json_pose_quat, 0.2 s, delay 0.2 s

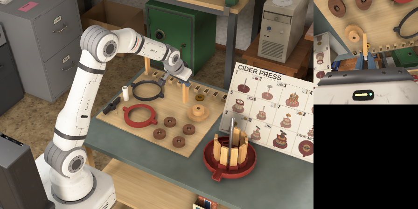R 672 -129 174, 45 -8 -89, 17 99 0, 11. Base. Camera -603 -826 1303, 63 42 -65, 52 -85 -5
{"arm": {"position": [0.672, -0.129, 0.174], "rotation": [0.235, 0.084, 0.968, -0.020], "gripper": 0.011}, "base": [0.000, 0.000, 0.000]}

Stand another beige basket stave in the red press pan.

{"arm": {"position": [0.618, -0.215, 0.177], "rotation": [0.233, 0.104, 0.966, -0.028], "gripper": 0.000}}
